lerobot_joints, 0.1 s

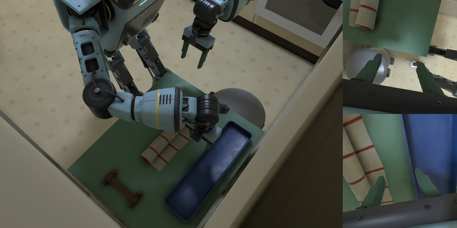R joints 110 39 -82 76 84 -93 -53, 602 -275 73, 0 0 -100, 100 -1 0, 60. L joints 108 17 -77 115 85 -85 7, 381 -44 124, 0 -30 -95, -100 -1 0, 70. Torso joints 414. Base. Camera 782 -648 975, -32 38 -87, 77 64 0
{"right_j1.pos": 109.5, "right_j2.pos": 38.6, "right_j3.pos": -82.2, "right_j4.pos": 76.3, "right_j5.pos": 84.1, "right_j6.pos": -92.6, "right_j7.pos": -52.5, "right_grip.pos": 54, "left_j1.pos": 107.7, "left_j2.pos": 16.7, "left_j3.pos": -77.3, "left_j4.pos": 114.5, "left_j5.pos": 85.2, "left_j6.pos": -85.3, "left_j7.pos": 6.8, "left_grip.pos": 64, "t1.pos": 414.2, "forward.pos": 0.0, "left.pos": 0.0, "turn_left.pos": 0.0}

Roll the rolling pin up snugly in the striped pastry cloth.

{"right_j1.pos": 109.1, "right_j2.pos": 41.6, "right_j3.pos": -81.4, "right_j4.pos": 82.2, "right_j5.pos": 84.6, "right_j6.pos": -93.2, "right_j7.pos": -49.4, "right_grip.pos": 60, "left_j1.pos": 107.7, "left_j2.pos": 16.7, "left_j3.pos": -77.3, "left_j4.pos": 114.5, "left_j5.pos": 85.2, "left_j6.pos": -85.3, "left_j7.pos": 6.8, "left_grip.pos": 64, "t1.pos": 414.2, "forward.pos": 0.0, "left.pos": 0.0, "turn_left.pos": 0.0}
